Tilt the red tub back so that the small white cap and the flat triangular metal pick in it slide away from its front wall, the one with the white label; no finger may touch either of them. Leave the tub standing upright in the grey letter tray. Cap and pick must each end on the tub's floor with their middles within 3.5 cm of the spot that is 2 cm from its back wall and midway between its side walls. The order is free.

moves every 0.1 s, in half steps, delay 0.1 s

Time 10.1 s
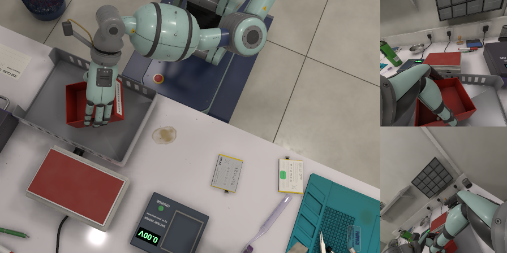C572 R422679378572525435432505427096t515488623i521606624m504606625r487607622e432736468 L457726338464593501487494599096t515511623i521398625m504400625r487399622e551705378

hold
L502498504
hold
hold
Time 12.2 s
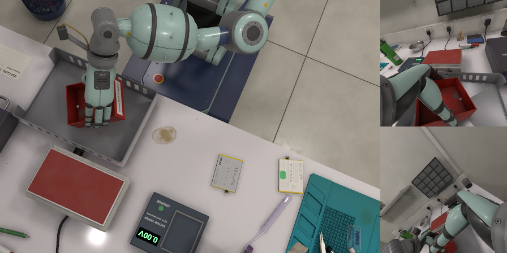C572 R422679378572525435432505427096t515488623i521606624m504606625r487607622e432736468 L457726338470595507486488598096t515511623i521398625m504400626r487399622e548699378

L510512504491500521500
L513520505489500526500r500504501
L513520505490500528500
L512524508491500530500
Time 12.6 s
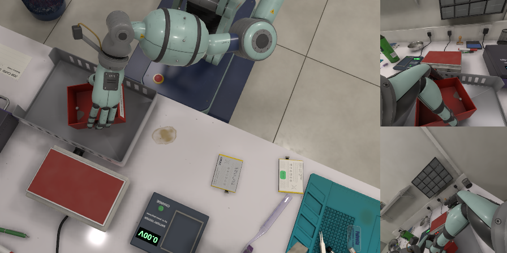C572 R422679378572525435432505427096t515488623i521606624m504606625r487607622e432736468 L459729338457590501488492599096t515511623i521398625m504400626r487399622e554706377

L511526506490500528500
L511530506490500524500
L509532505493500518500e529532512
L504530505496500512500e515520509
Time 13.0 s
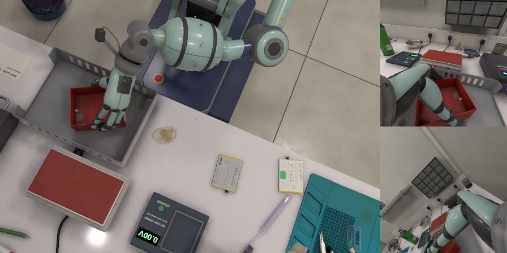C572 R422679378572525435432505427096t515488623i521606624m504606625r487607622e432736468 L460735338440580496489497599096t515511623i521398625m504400626r487399622e565717379

L503524503
L502512504
hold
hold
